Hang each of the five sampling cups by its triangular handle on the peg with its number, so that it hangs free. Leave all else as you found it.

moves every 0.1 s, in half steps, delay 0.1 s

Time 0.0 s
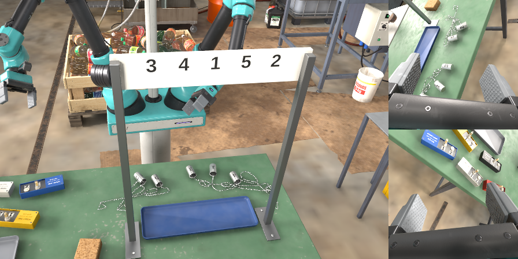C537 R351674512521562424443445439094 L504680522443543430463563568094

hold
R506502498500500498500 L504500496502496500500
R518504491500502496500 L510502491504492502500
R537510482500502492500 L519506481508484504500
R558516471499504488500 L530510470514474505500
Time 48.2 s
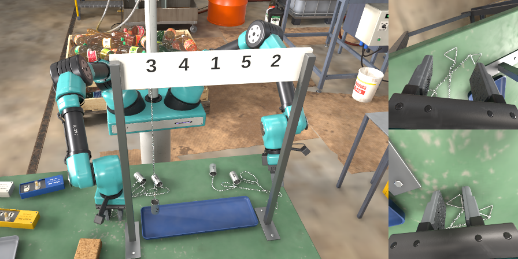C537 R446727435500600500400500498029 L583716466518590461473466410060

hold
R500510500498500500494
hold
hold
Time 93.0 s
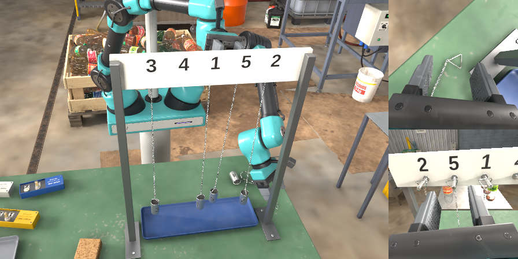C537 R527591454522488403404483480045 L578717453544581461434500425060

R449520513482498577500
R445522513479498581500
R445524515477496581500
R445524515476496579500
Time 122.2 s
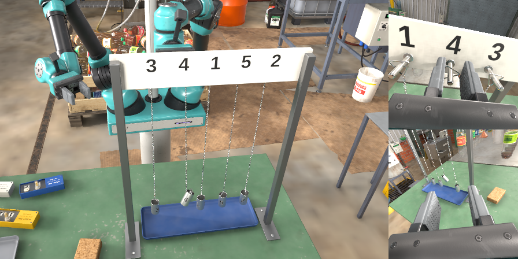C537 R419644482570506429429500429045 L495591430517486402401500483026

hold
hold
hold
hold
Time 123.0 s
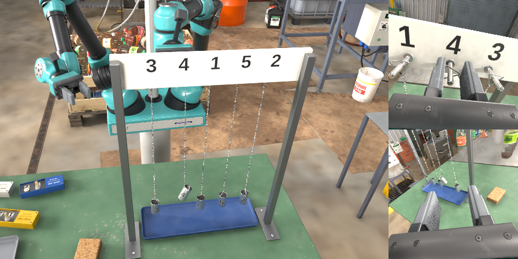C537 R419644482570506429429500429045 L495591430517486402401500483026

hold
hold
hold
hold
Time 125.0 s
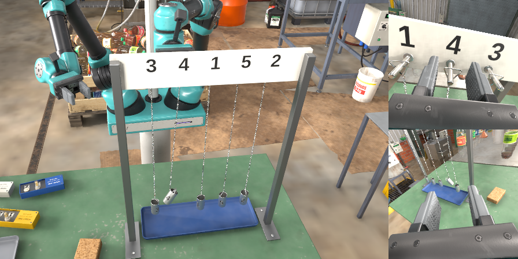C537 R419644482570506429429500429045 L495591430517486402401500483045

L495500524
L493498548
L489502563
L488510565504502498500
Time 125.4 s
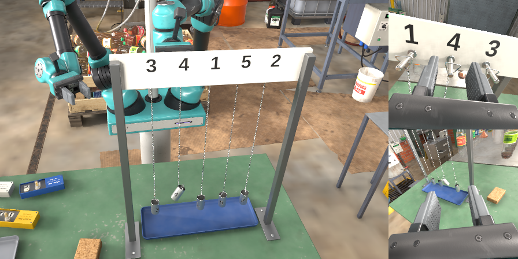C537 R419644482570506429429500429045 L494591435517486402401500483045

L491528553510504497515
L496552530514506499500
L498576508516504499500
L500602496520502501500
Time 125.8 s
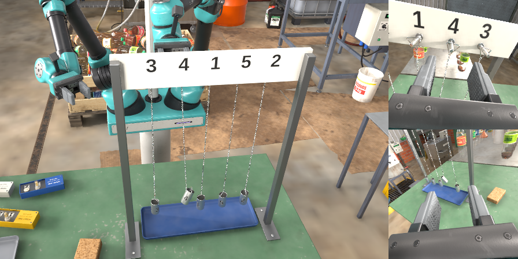C537 R419644482570506429429500429045 L492597446514491401401502486056

L502618494522502501500
L504630492522502503500
L504628494522500503500
L502628494522500503500
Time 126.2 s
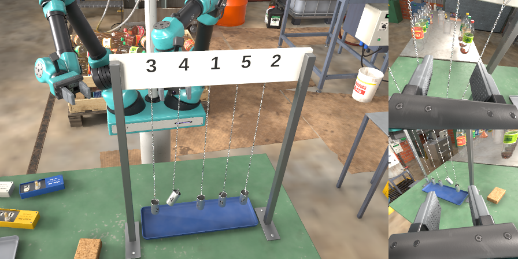C537 R419644482570506429429500429045 L492621445512506401401503488060

L504626494522500503500
L502630492522500503500
L502624492520498503500
L502630492520498505500
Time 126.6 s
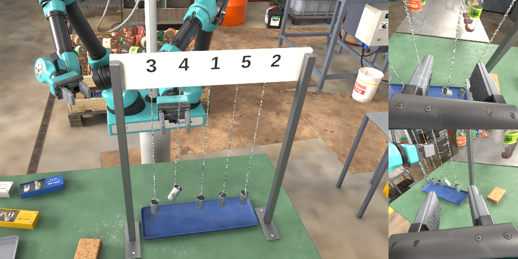C537 R419644482570506429429500429045 L493649444512522403401503488060

L502628496520498505500
L502626496520496505500
L502624498518496505500
L500610498516498505500
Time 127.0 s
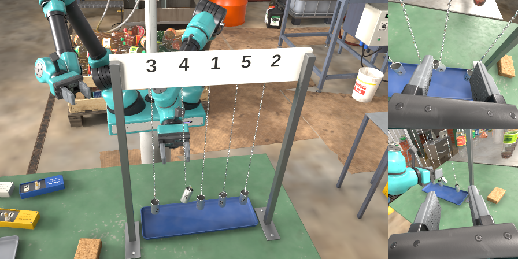C537 R419644482570506429429500429045 L493677443513537408401501486060

L500586500512498503500
L500560500508498502500
L500538502506498502500
L500516500
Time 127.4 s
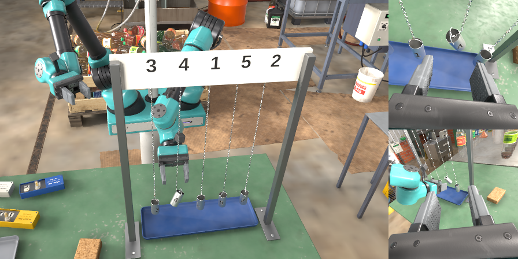C537 R419644482570506429429500429045 L493695442513545412401500485060

L500506500
hold
hold
hold
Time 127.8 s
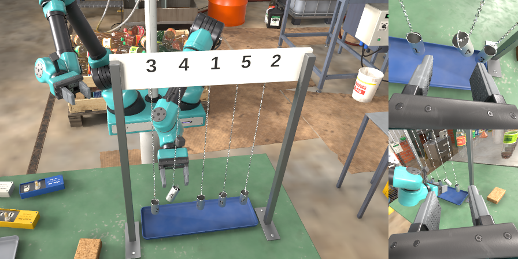C537 R419644482570506429429500429045 L493699443514547413401500484060

hold
hold
hold
hold
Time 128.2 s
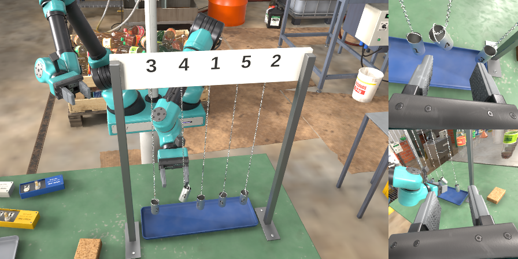C537 R419644482570506429429500429045 L493698443514547413401500484060

hold
hold
hold
hold
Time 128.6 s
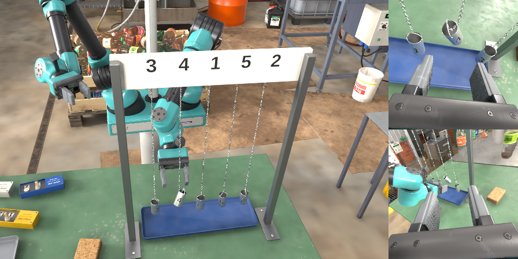C537 R419644482570506429429500429045 L493698443514547413401500484060

L500500498500500500506
L502500492
L503502482
L506504466
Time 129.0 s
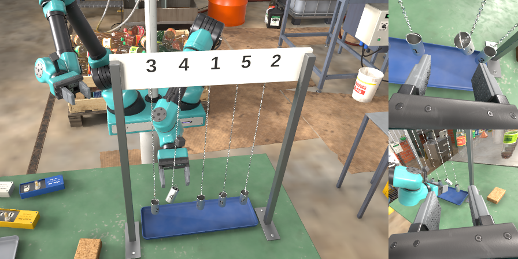C537 R419644482570506429429500429045 L493698442514547413401500484066

L507506452
L509506445
L507504448
L506504460
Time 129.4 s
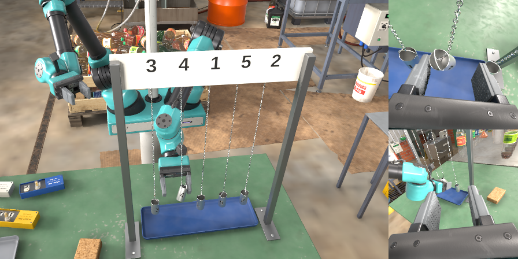C537 R419644482570506429429500429045 L495699432514547413401500484066

L505502476
L501500488
L500500496
hold
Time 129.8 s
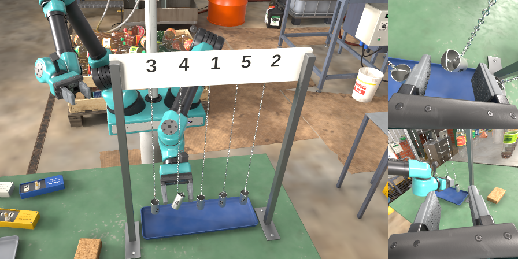C537 R419644482570506429429500429045 L496700426514547413401500484066

hold
hold
hold
hold
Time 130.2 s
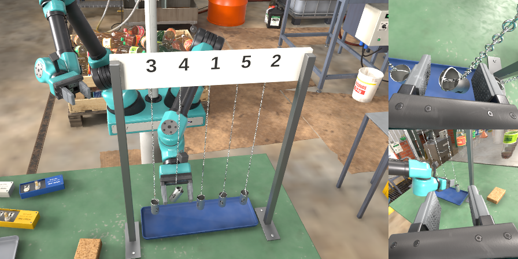C537 R419644482570506429429500429045 L496700426514547413401500484066

L500500500500500500496
hold
L500500500500500500496
hold
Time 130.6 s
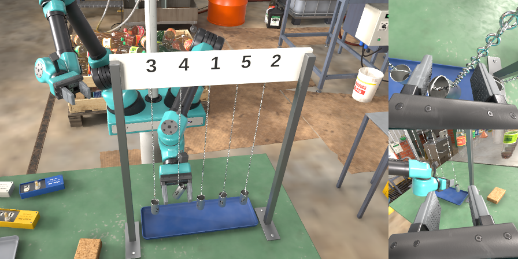C537 R419644482570506429429500429045 L496700426514547413401500484062

L500500500500500500496
hold
L500500500500500500496
hold
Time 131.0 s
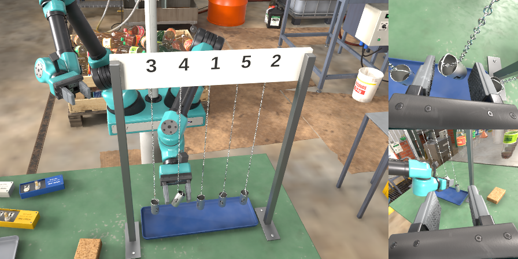C537 R419644482570506429429500429045 L496700426514547413401500484054

L500500500500500500496
hold
L500500500500500500496
hold
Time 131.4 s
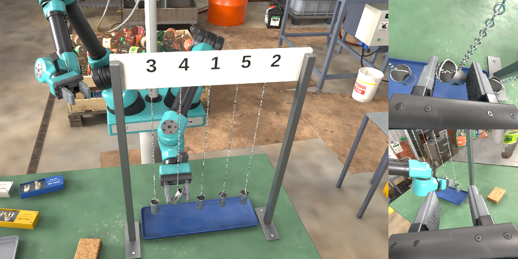C537 R419644482570506429429500429045 L496700426514547413401500484046

L500500500500500500496
hold
L500500500500500500496
hold
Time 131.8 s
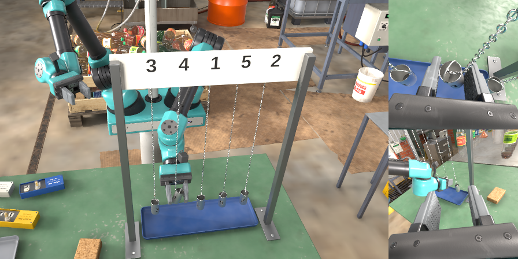C537 R419644482570506429429500429045 L496700426514547413401500484038

L500500500500500500496
hold
L500500500500500500496
hold
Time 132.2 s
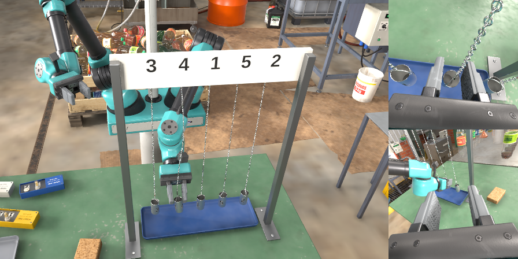C537 R419644482570506429429500429045 L496700426514547413401500484030

L500500500500500500496
hold
hold
hold
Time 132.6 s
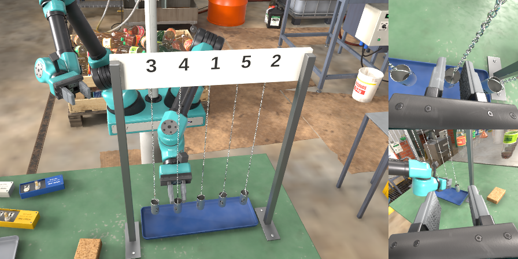C537 R419644482570506429429500429045 L496700426514547413401500484025

L500500500500500500496
hold
hold
hold
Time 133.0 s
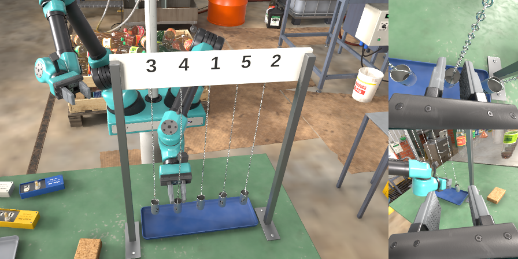C537 R419644482570506429429500429045 L496700426514547413401500484025

hold
L500500500500500500531
hold
hold
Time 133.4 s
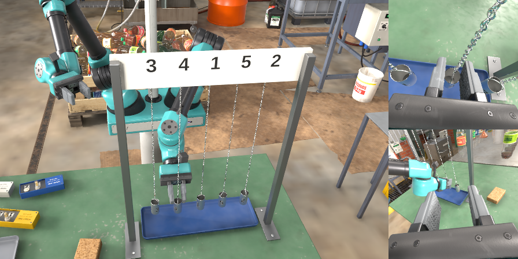C537 R419644482570506429429500429045 L496700426514547413401500484029

hold
hold
hold
L500500504
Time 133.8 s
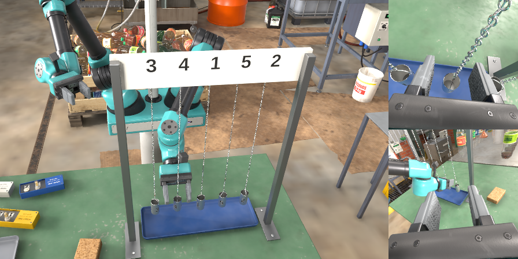C537 R419644482570506429429500429045 L496700426514547413401500484055

L499500512
L495498524
L492498544
L492496567
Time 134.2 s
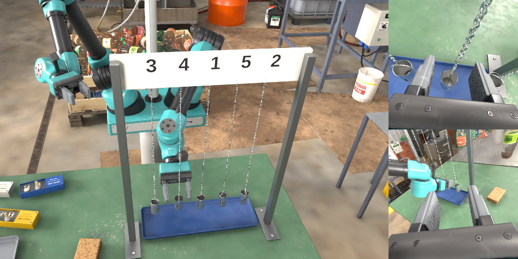C537 R419644482570506429429500429045 L495700429514547413401499484055

L493492587
L500482600
L512466607
L524454605
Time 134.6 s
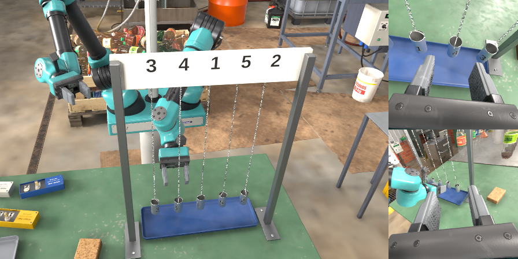C537 R419644482570506429429500429045 L494698447513547413401499484055

L529448593
L530454576
L523466555
L512482529
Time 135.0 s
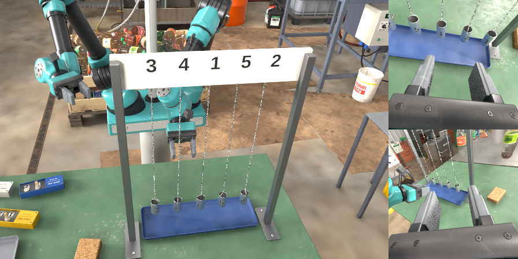C537 R419644482571506429429500429045 L500687467514547413401500484055

L507490512
hold
hold
L500502500
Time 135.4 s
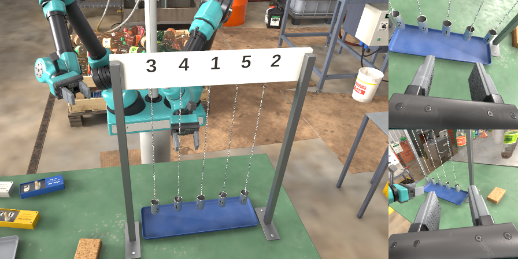C537 R419644482570506429429500429045 L501685471514547413401500484055

hold
hold
hold
hold
